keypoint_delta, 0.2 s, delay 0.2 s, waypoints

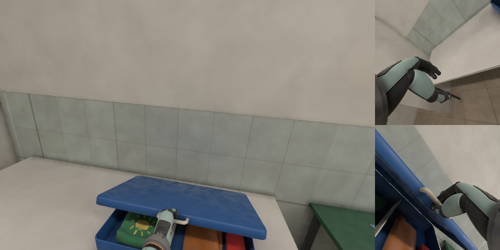R -22 443 389, 25 71 66, 15 -70 70, 0, tips 11 41 101, 17 43 104, 4 42 103. L -614 349 66, -9 98 15, 34 17 -93, 44, tips 12 -11 104, 18 -67 105, 3 -68 105. Base. Head -40 14. Camera 669, 2 31 95, 100 -6 0

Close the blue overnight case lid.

R501540480498500500498500500t505521488i499484492m500495497 L500500500501500496500499505t500500500i500500500m500500500 B500500501 E501500
